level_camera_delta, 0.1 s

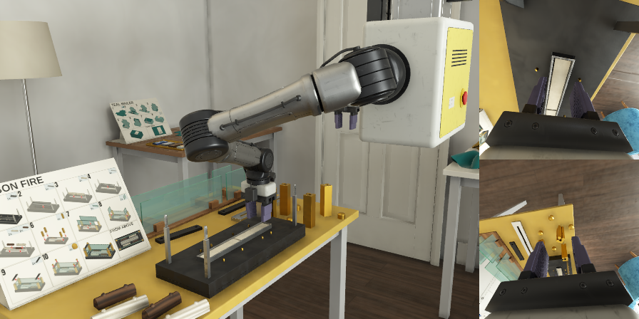R 375 261 1605, 1 100 0, 80 -1 -59, 42. L 46 478 1292, 0 100 0, 79 0 -61, 42. Base. Camera 1369, -1 23 97, 100 3 0

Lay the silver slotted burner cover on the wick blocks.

R491507502500500500524 L498488499 B500500500
